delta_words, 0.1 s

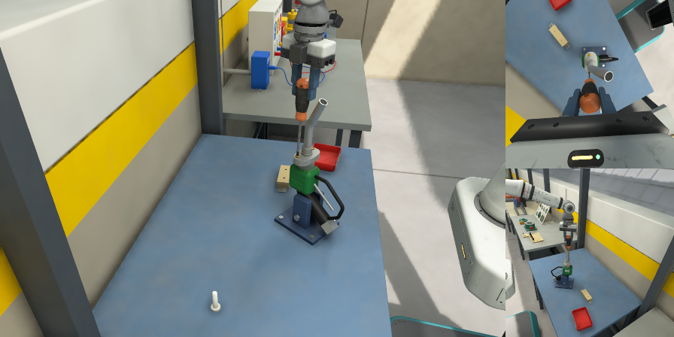R 117 347 848, -1 100 1, 74 1 -68, 33. Base. Camera 744, 0 55 84, 100 0 0

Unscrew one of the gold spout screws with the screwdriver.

R left 1 down 3 away 2 ccw 31 close 10
